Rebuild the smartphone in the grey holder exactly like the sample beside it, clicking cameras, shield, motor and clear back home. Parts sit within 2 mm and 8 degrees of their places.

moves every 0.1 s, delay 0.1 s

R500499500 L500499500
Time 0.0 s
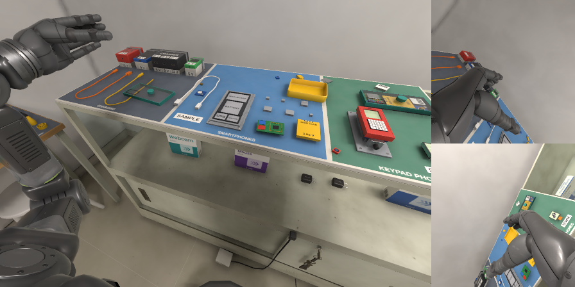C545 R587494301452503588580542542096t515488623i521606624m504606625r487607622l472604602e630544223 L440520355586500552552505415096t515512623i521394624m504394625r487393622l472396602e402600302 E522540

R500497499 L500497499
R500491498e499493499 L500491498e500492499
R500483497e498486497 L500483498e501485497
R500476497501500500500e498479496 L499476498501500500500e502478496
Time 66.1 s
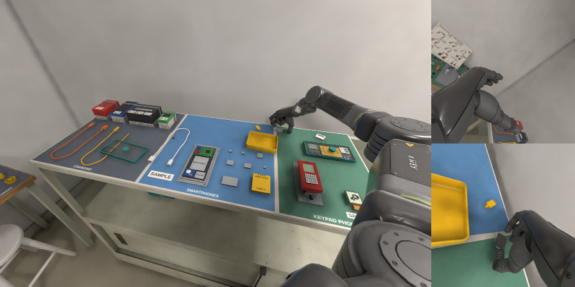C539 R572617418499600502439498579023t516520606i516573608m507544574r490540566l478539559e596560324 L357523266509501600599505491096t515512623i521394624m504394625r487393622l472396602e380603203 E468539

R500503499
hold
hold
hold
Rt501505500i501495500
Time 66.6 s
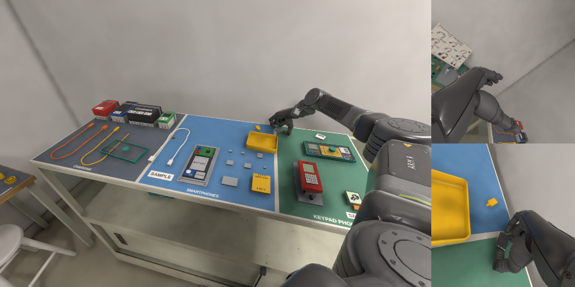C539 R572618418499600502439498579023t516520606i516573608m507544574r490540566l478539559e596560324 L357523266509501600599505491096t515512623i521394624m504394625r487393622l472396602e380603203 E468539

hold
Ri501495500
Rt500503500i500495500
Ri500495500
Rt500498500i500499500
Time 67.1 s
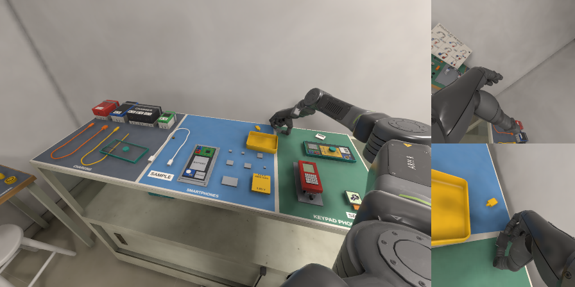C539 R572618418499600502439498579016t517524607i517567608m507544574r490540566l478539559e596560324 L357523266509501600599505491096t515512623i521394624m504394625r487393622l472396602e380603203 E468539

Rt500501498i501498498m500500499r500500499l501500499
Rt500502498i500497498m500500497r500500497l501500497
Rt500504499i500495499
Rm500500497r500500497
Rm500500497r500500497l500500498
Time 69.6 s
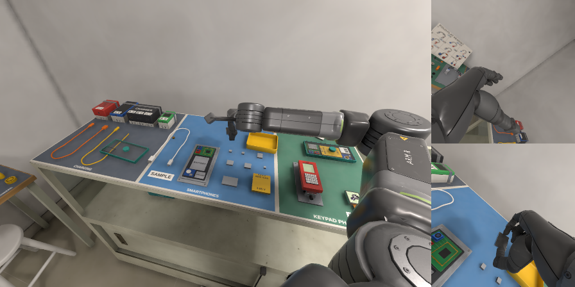C538 R508597386493596527502473596016t517525607i517567608m507545565r490541558l478541553e588557330 L357523266509501600599505491096t515512623i521394624m504394625r487393622l472396602e380603203 E468539

R453511478485513500500e444498529
R466519485486513498500e451501521
R479526491487513496500
R492523497490510497500
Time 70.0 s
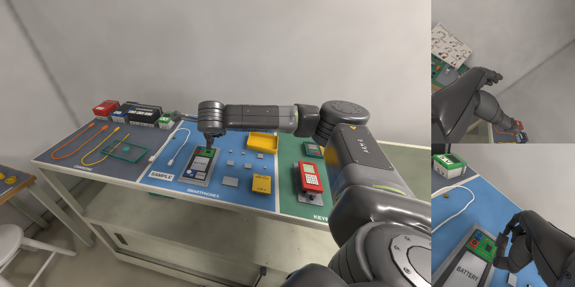C538 R493606379498600509520492598016t517525607i517567608m507545565r490541558l478541553e568559340 L357524266509501600599504491096t515512623i521394624m504394625r487393622l472396602e382603203 E468539

R498517499494507498500
R501510500497504499500
R501506500
R501503500
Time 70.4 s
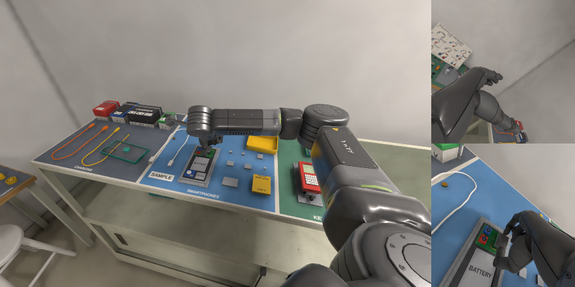C538 R492612379500600502527498596016t517525607i517567608m507545565r490541558l478541553e564561341 L357524266509501600599504491096t515512623i521394624m504394625r487393622l472396602e381604203 E468539

R501501499
R501500499
hold
hold
hold
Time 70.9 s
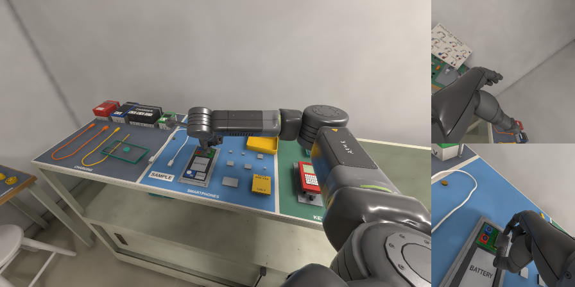C538 R492612379500600502527498596016t517525607i517567608m507545565r490541558l478541553e564561341 L357524266509501600599504491096t515512623i521394624m504394625r487393622l472396602e381603203 E468539

hold
R502499500
hold
R502500500
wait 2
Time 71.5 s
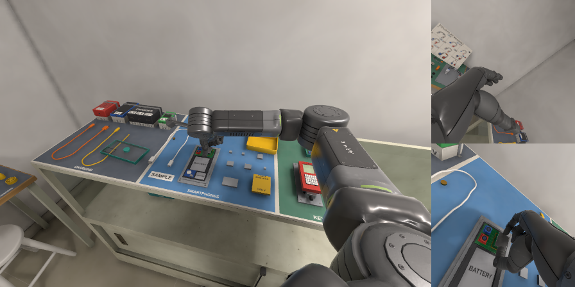C538 R493612379500600503527498596016t517525607i517567608m507545565r490541558l478541553e564561341 L357524266509501600599504491096t515512623i521394624m504394625r487393622l472396602e381603203 E468539

hold
R502502499500498503500
R502505499500497506500
R503505500499498505500
R501503500
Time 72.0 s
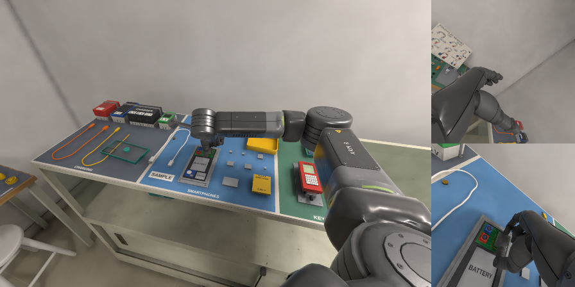C538 R493614379495600502525499597016t517525607i517567608m507545565r490541558l478541553e568562340 L357524266509501600599504491096t515512623i521394624m504394625r487393622l472396602e381603203 E468539

R501502500500500501500
R500502499
hold
hold
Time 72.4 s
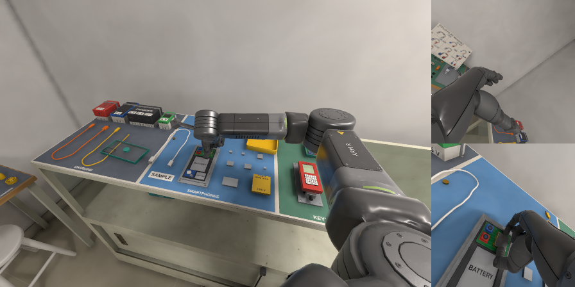C538 R493615379494600502524499597016t517525607i517567608m507545565r490541558l478541553e568563339 L357524266509501600599504491096t515512623i521394624m504394625r487393622l472396602e381604203 E468539

hold
R501497499
R501495499
R500494500
hold
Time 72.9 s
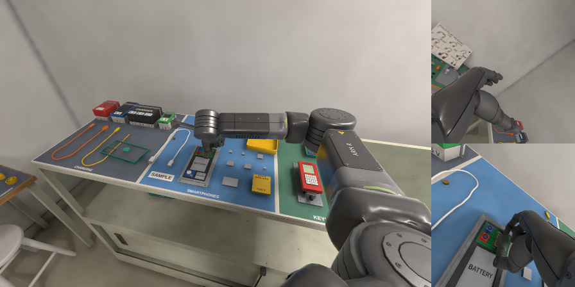C538 R493614379494600502524500597016t517525607i517567608m507545565r490541558l478541553e568562339 L357524266509501600599504491096t515512623i521394624m504394625r487393622l472396602e381604203 E468539

hold
hold
R502501499501500496500
R502503500502501494500
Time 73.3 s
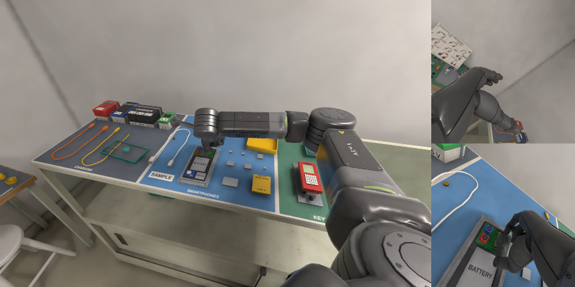C538 R493614379496600502524499597016t517525607i517567608m507545565r490541558l478541553e567562340 L357524266509501600599504491096t515512623i521394624m504394625r487393622l472396602e381604203 E468539

R501504500501501495500
R501503499
R501502499
R501502499
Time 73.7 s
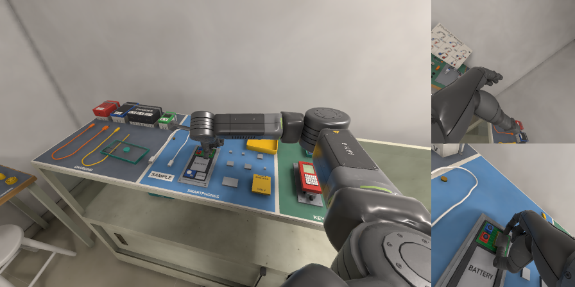C538 R493615379500600503525497597016t517525607i517567608m507545565r490541558l478541553e565563340 L357524266509501600599504491096t515512623i521394624m504394625r487393622l472396602e381603203 E468539

R501502500
hold
R501502500
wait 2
R501501500t499501499i500497499
R501500500t500500501i500499500
R501499500t500499500i500501500
R501498500t500498500i500502500
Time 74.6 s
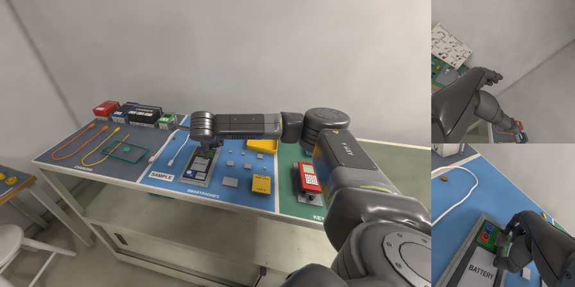C538 R493615379500600503525497597016t517525607i517567608m507545565r490541558l478541553e565563340 L357524266509501600599504491096t515512623i521394624m504394625r487393622l472396602e381604203 E468539

R501494499t500497500i500503500
R501489500t500497500i500505500m500499503r500500502l500500502
R502489503501500500500m500499505r500498503e499492501
R503493508502500499500i499502500m500499507r501497504l501497503
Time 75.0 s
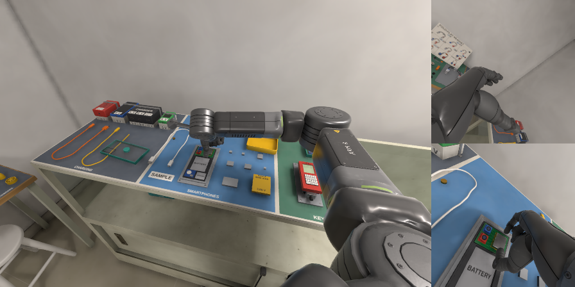C538 R494611380501600504525496597022t517521607i517573608m507544568r490540560l478541554e565560340 L357524266509501600599504491096t515512623i521394624m504394625r487393622l472396602e381603203 E468539

R503498512m500500506r501498503l501498503
R503501513r500500502l501499503
R502504509m500500502r500500502l500500502
R502505503m500500501l500500502
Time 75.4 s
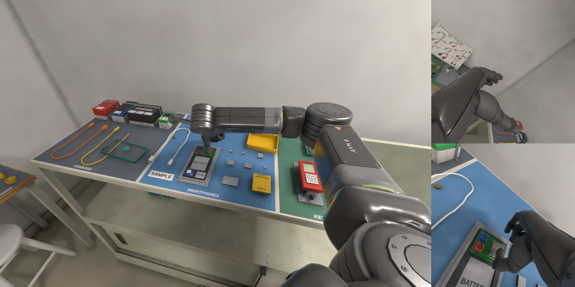C539 R494611384501600505525495597022t517521607i516573608m507544573r490539563l479539557e565560340 L357523266509501600599504491096t515512623i521394624m504394625r487393622l472396602e381602203 E468539

R501506500501500500500r500500502l500500502
R501508499m500500501
R501508499r500501501
R501509499r500501501
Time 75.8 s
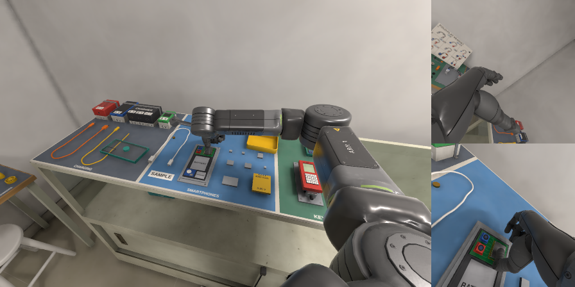C538 R494613385501600506525494597021t516522605i516573608m507544574r490539565l479539559e565561341 L357523266509500600599504491096t515512623i521394624m504394625r487393622l472396602e381603203 E468539

R501512500t500499501
R502514501
R503516501t501498503
R503518501
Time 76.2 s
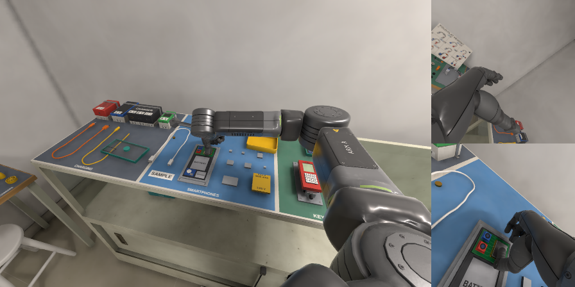C538 R494614385500600506525494597019t515523604i516573608m507544574r490540566l479539559e565562342 L357523266509500600599504491096t515512623i521394624m504394625r487393622l472396602e381603204 E468539

R503519502t502497504
Rt502496504
Rt503495505
R504517502t503494505
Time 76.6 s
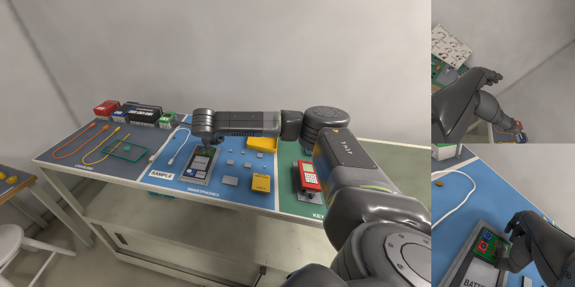C538 R494614385500600505525495597019t515524604i516573608m507544574r490540566l479539559e565562342 L357523266509500600599505491096t515512623i521394624m504394625r487393622l472396602e381603205 E468539

R504511502t504493506
R503505502
R502501501t503493506
R502499500
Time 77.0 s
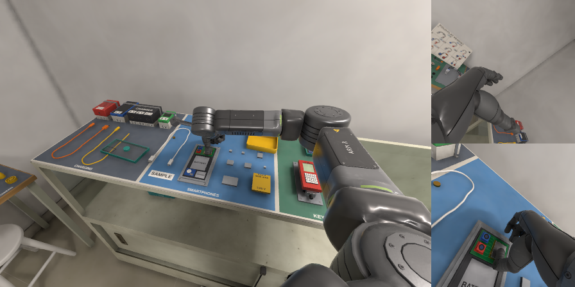C538 R494613385501600505525495597022t517520607i516573608m507544574r490540566l479539559e565561341 L357523266509501600599505491096t515512623i521394624m504394625r487393622l472396602e380602203 E468539

R501499499
hold
Rt501497501
Rt500498501
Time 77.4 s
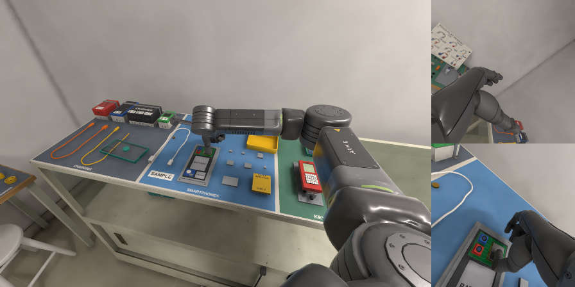C538 R494613385501600505525494597024t518519609i516573608m507544574r490540566l479539559e565561340 L357523266509501600599504491096t515512623i521394624m504394625r487393622l472396602e381603203 E468539

Rt500499500
R500501498t500499500
R499499498t500500499
R499500498t499500499
R500503498
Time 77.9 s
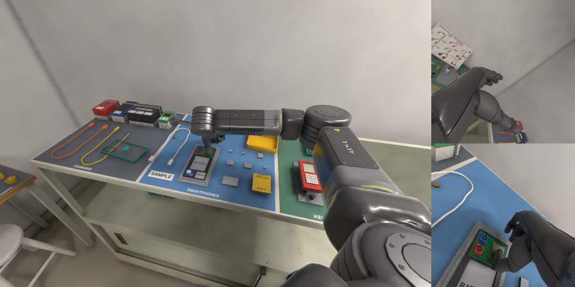C539 R494613384501600505525495597024t518519608i516573608m507544574r490540566l479539559e565561340 L357523266509501600599504491096t515512623i521394624m504394625r487393622l472396602e381603203 E468539

R501506499t499502499
R501508499t499501499
R502510500t499501500
R502512501
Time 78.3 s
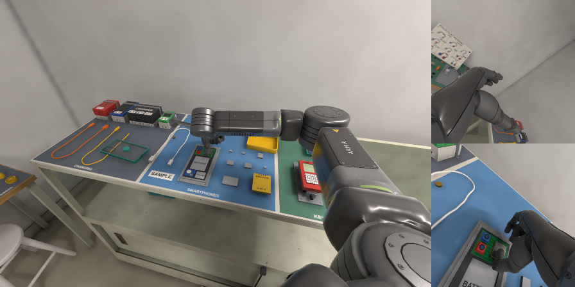C538 R494614384501600506525494597021t516521605i516573608m507544574r490540566l479539559e565562341 L357523266509500600599504491096t515512623i521394624m504394625r487393622l472396602e381603204 E468539

R503514501e499502500
R503517502
R504519502
R504522502t502498503
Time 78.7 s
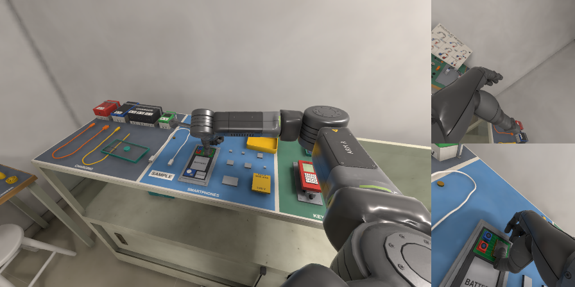C538 R493614385500600506525495597019t515523604i516573608m507544574r490540566l479539559e565562342 L357524266509500600599505491096t515512623i521394624m504394625r487393622l472396602e381603205 E468539

R505523503t502497504
Rt503496505
Rt503495505
Rt504494506
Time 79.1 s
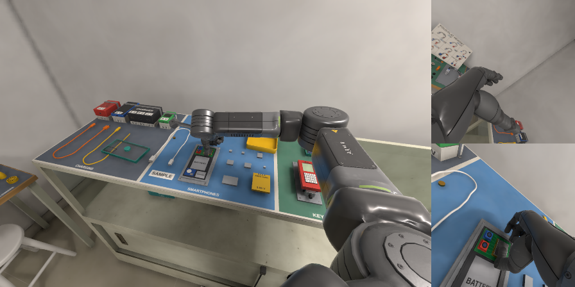C538 R493615385500600505525495597019t515524604i516573608m507544574r490540566l479539559e564562343 L357524267509500600599505491096t515512623i521394624m504394625r487393622l472396602e381603205 E468539

R505518503t504493506
R505511503t504493507
R504505502t504493507
R503500501t503493506
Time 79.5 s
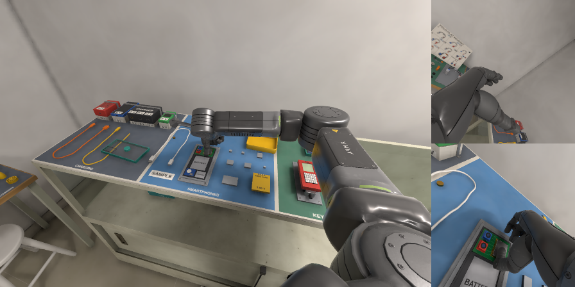C538 R494614385500600504525496597021t517522606i516573608m507544574r490540566l479539559e565561342 L357523267509500600599505491096t515512623i521394624m504394625r487393622l472396602e381603204 E468539

R502500500
R501501499
Rt501496502
Rt500497502
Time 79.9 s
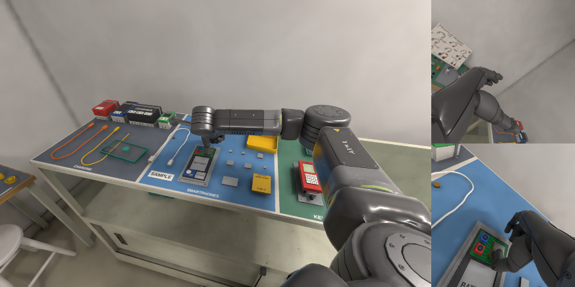C539 R494613384501600505525495597024t518519609i516573608m507544574r490540566l479539559e565561340 L357523266509501600599504491096t515512623i521394624m504394625r487393622l472396602e381603203 E468539

Rt500497501
Rt499498501
Rt499498500
R502503499
Rt499498500
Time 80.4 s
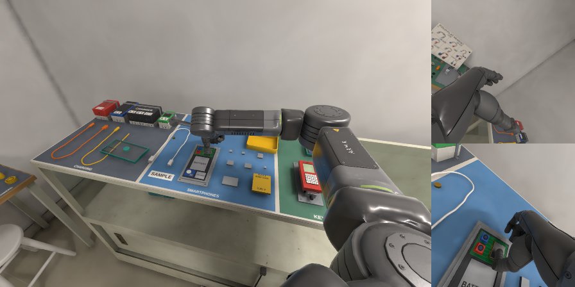C538 R494613384501600505525494597023t518519607i516573608m507544574r490540566l479539559e565561340 L357524266509501600599504491096t515512623i521394624m504394625r487393622l472396602e381603203 E468539

R503502500t499498500
R503502500t499499500
hold
Rt498500500
R502502499
Rt498501499
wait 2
R503501500
R504501500
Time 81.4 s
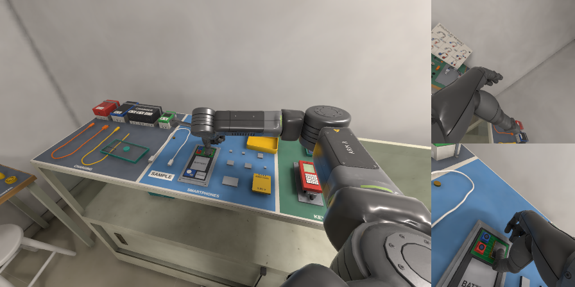C538 R494614384501600505525494597022t516520606i516573608m507544574r490540566l479539559e565561340 L357524266509501600599504491096t515512623i521394624m504394625r487393622l472396602e381603203 E468539

Rt499501501
R504500500
hold
R503501500
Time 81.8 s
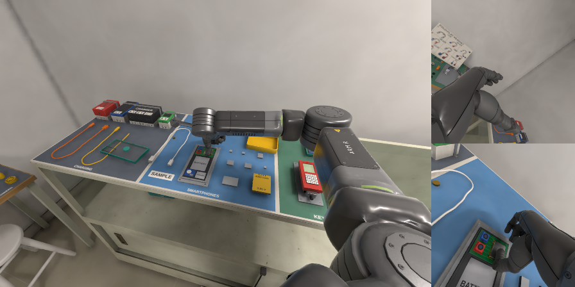C538 R495613384501600505525494597022t516521606i516573608m507544574r490540566l479539559e566561340 L357524266509501600599504491096t515512623i521394624m504394625r487393622l472396602e381603203 E468539

hold
hold
R501493501t501505500i501495500
R498487502501500500500
R486485507504499503500i501495500
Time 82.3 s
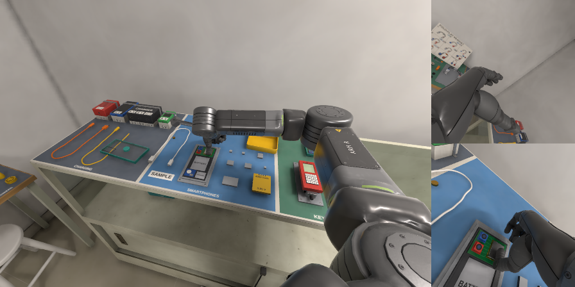C539 R495611384501600506525494597017t517524607i517569608m507544574r490540566l479539559e566561340 L357523266509501600599504491096t515512623i521394624m504394625r487393622l472396602e381603203 E468539

R473491512507499505500i500496500e480496505
R465495516510499506500t500501500
R462497518511498507500t500502500
R462499519509498506500t500503500
